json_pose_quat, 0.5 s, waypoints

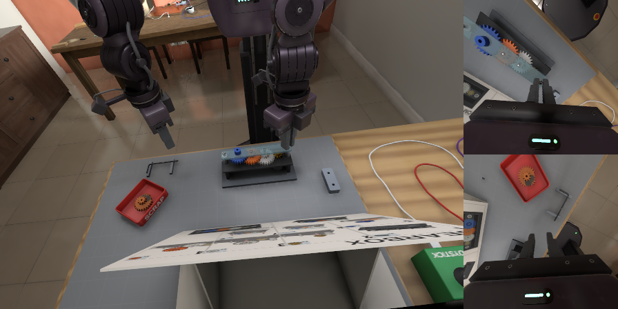R 440 -255 151, 0 0 -100, -83 -56 0, 24. L 442 42 113, -1 0 -100, -63 78 0, 7. Base. Camera 831 -26 523, -66 -13 -74, -4 99 -14
{"right": {"position": [0.440, -0.255, 0.151], "rotation": [0.001, 0.884, -0.467, -0.001], "gripper": 0.024}, "left": {"position": [0.442, 0.042, 0.113], "rotation": [0.004, 0.332, -0.943, -0.001], "gripper": 0.007}, "base": [0.000, 0.000, 0.000]}

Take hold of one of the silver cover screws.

{"left": {"position": [0.442, 0.042, 0.114], "rotation": [0.002, -0.207, -0.978, 0.000], "gripper": 0.000}}
